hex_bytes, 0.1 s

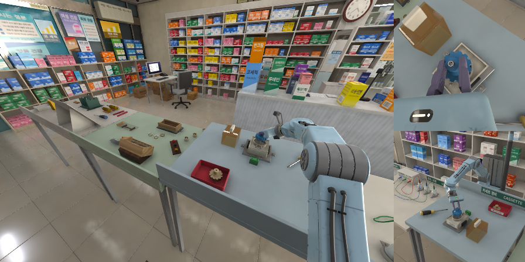R 400 414 651, -33 57 75, 91 -1 40, 24. Base. Camera 552, 0 53 85, 100 0 0

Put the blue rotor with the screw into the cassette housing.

7ED7FE80E800800800FFF800800800
